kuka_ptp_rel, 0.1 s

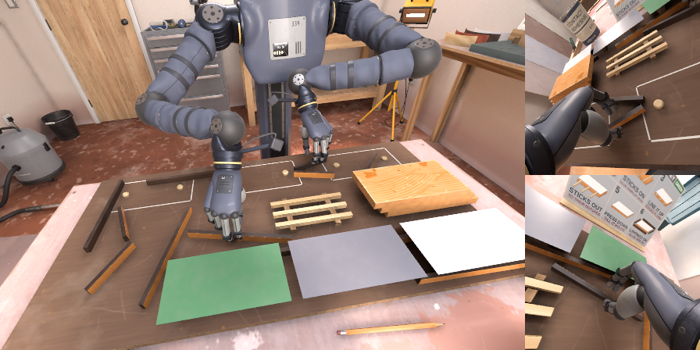R joints 48 43 -54 97 29 -78 62, 610 -261 54, 1 0 -100, 95 -31 1, 23, tips 15 28 124, 24 65 125, 6 65 125, -10 40 66, -21 39 60. L joints 77 13 -106 122 39 -104 125, 388 0 52, 0 0 -100, -97 -23 0, 31, tips 15 -24 124, 24 -70 126, 6 -70 125, -10 -40 66, -21 -39 59. Torso joints 636. Base. Camera 965 -248 482, -77 12 -63, 20 98 -6

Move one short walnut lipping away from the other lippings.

L: PTP_REL {A1 -0.24, A2 -0.03, A3 -0.24, A4 -0.23, A5 -0.34, A6 0.18, A7 0.02}
L: GRIP(30.0)
L: SET_thumb({thumb_x -0.1, thumb_y -2.2, thumb_z -0.4})
L: SET_index({index_x 0.0, index_y 3.0, index_z -0.5})
L: SET_middle({middle_x 0.5, middle_y 1.2, middle_z 0.1})
